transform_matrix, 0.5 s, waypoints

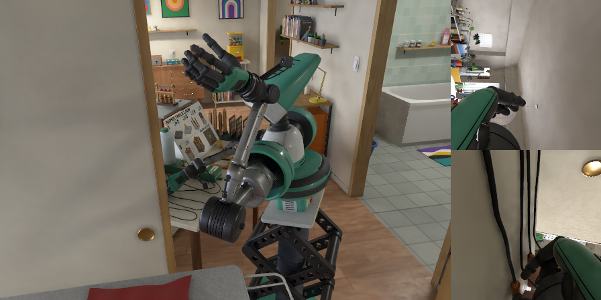R 629 -38 18, 81 2 -59, -2 100 1, 10, tips 15 30 124, 16 65 125, 6 43 74, -10 40 66, -21 39 59. L 107 465 801, 66 25 71, 24 -96 11, 96, tips 15 12 123, 21 -106 124, 4 -106 125, -13 -107 122, -28 -104 102. Base. Camera -237 1106 891, 38 -82 -42, -91 -41 -3
right matrix: -0.589 -0.020 0.808 0.629 -0.002 1.000 0.023 -0.038 -0.808 0.012 -0.589 0.018; gripper: 0.010; thumb: 0.015 0.030 0.124; index: 0.016 0.065 0.125; middle: 0.006 0.043 0.074; ring: -0.010 0.040 0.066; little: -0.021 0.039 0.059
left matrix: -0.708 0.240 0.664 0.107 -0.096 -0.964 0.246 0.465 0.700 0.110 0.706 0.801; gripper: 0.096; thumb: 0.015 0.012 0.123; index: 0.021 -0.106 0.124; middle: 0.004 -0.106 0.125; ring: -0.013 -0.107 0.122; little: -0.028 -0.104 0.102
base: 0.000 0.000 0.000

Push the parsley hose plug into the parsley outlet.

right matrix: -0.590 -0.018 0.807 0.629 0.000 1.000 0.023 -0.037 -0.807 0.013 -0.590 0.011; gripper: 0.013; thumb: 0.015 0.027 0.124; index: 0.015 0.067 0.125; middle: 0.006 0.043 0.075; ring: -0.010 0.041 0.066
left matrix: -0.707 0.241 0.665 0.107 -0.097 -0.964 0.246 0.465 0.700 0.110 0.705 0.801
base: 0.000 0.000 -0.001
